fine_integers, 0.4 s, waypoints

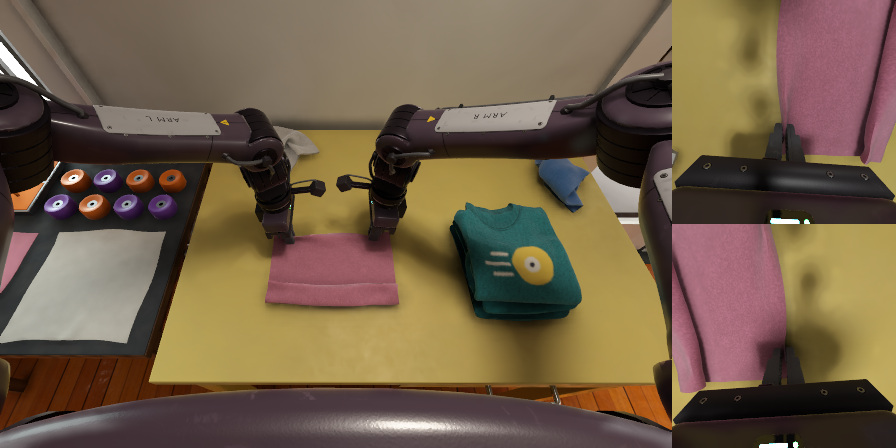R 516 -86 796, -7 10 -99, 100 -1 -7, 7. L 506 105 795, -6 -10 -99, -100 0 6, 5. Base. Head 0 56. Camera 127 0 1417, 55 0 -83, 0 -100 0
51588,-8584,79616,-21464,-21211,-359,665,50640,10504,79521,21394,-21391,403,474,0,0,0,-4,9786

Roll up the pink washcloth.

51173,-8673,79537,-21360,-21297,-345,605,50463,10612,79540,21302,-21298,393,422,14,-2,0,-4,9783
